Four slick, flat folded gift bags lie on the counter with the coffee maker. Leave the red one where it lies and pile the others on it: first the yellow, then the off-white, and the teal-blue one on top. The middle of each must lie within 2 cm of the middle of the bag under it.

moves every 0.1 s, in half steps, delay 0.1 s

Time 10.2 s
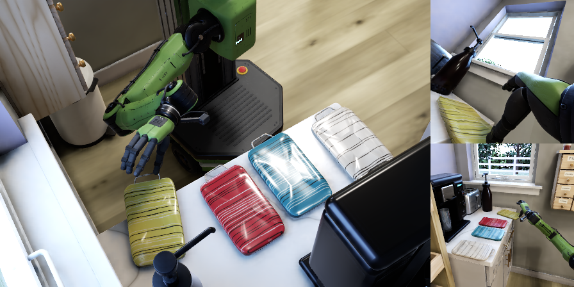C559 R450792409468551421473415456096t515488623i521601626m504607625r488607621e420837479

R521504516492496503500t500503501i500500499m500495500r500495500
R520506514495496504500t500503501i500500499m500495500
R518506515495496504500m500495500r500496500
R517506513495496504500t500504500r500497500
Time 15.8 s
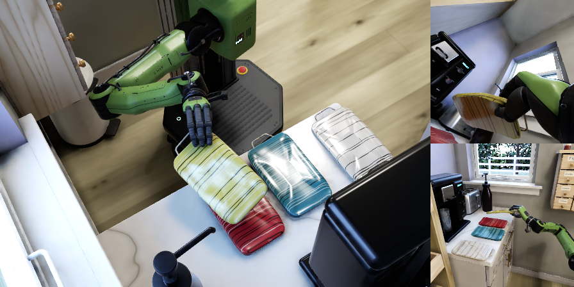C559 R486781422513521403502402479012t517532624i522559626m505558625r488555622e411825486

R530508519498484501500
R513502508
hold
hold
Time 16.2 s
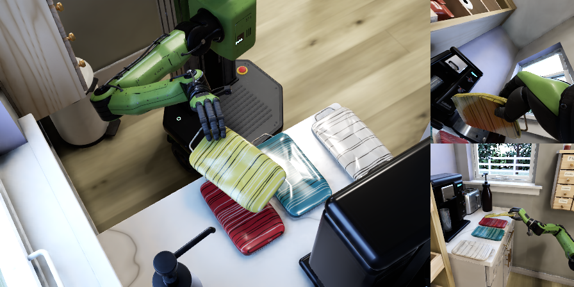C559 R494783427525519405504402481012t517532624i522559626m505558625r488555622e412827485

hold
hold
R500512500503502501500
R502524499504504501500e514536486
R501536497509506501500e524558479
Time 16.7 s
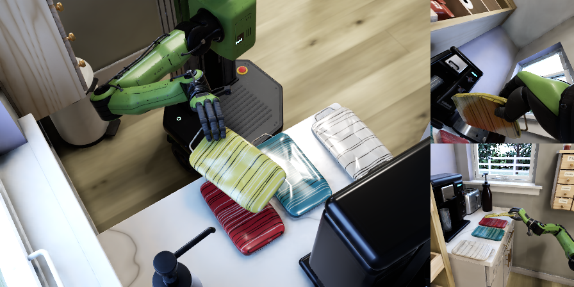C559 R494784427524520405505402480012t517532624i522559626m505558625r488555622e412827485

R503546497511508500500e532564476
R504550499513508502500t500525491m500493497r500495498
R504548499514508503500t499519494i499488496m500495498r500496498
R503540497514508503500t500507498i499496498m500498499r500499499
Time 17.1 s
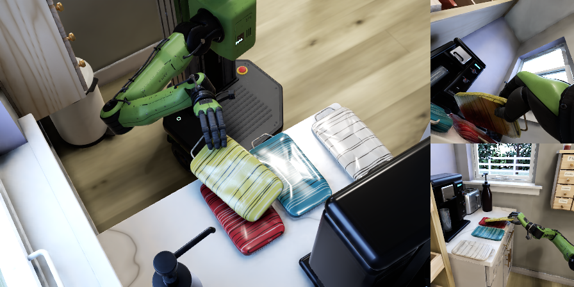C559 R494793426520528406504404473012t517532624i522559626m505558625r488554622e418840481

R501534497511508502500t500499500i500501500m500501500r501501500
R501528497511508502500t500499500i500502500m500502500r500502500
R501522497510508505500t500498499i501503500m500504500r500503500
R502520495510506505500t500497499i500504500m500505500r500504500
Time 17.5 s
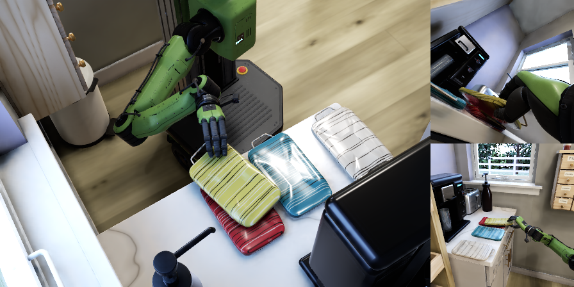C559 R494801426513536408504407464016t517529625i521561625m505559625r488556622e427851477

R501516497510506505500t499496499i500507500m500507500r500510500
R500508506510506503500i499505500r500511499
R498502513510506503500t499497500i500505500m500505500r500510499
R494498525510506503500t499497501i500504500m500505500r500507500
